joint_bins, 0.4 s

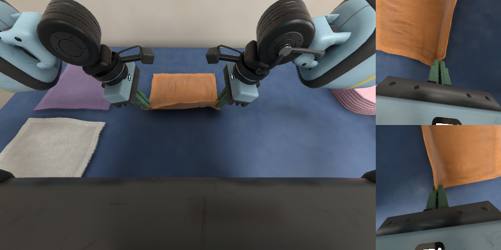R joints 125 40 -83 120 -89 81 -11, 461 -99 70, 10 25 -96, 99 0 11, 3. L joints 126 46 -84 122 92 -80 -13, 459 132 70, 10 -24 -97, -99 -3 -10, 3. Torso joints 294. Base. Head 0 61. Camera 213 0 376, 48 0 -87, 0 -100 0

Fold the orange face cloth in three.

125 119 128 103 148 138 112 5 124 121 128 103 149 117 109 0 128 128 128 128 128 128
